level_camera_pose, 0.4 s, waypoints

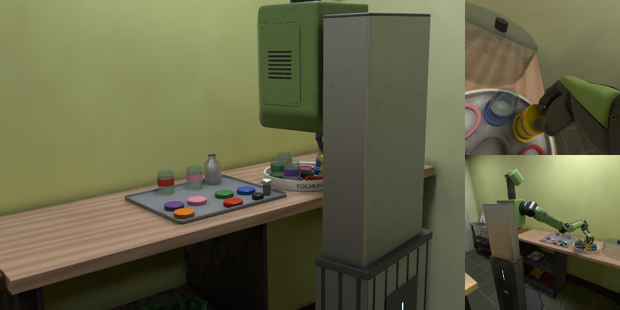R 317 387 1843, 0 100 1, 99 0 12, 15, tips 16 33 123, 23 62 125, 6 63 124, -10 40 66. Base. Camera 496, -1 21 98, 100 3 0
R579597711500600501599500512015t500500500i500500500m500500500r500500500 B500500500

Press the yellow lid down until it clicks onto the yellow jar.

R579599710500600501599500514024t499493502i501504501m500503501r500500501
